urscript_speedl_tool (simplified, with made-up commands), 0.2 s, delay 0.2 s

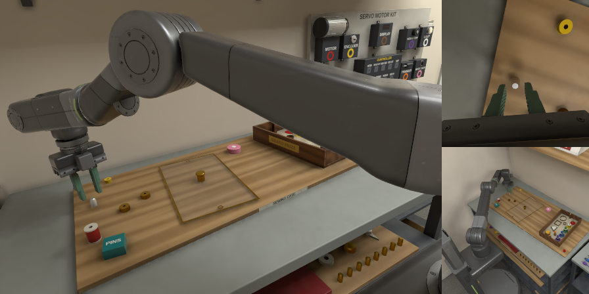R -369 325 566, 0 100 0, 63 0 77, 31. Base. Camera 381, -3 38 93, 100 9 0

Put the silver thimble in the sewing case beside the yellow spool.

speedl(in_tool([0.001, 0.000, 0.020, 0.00, 0.00, 0.00]), a=5)
rq_move(184)
set_base([0.000, 0.000, 0.00])
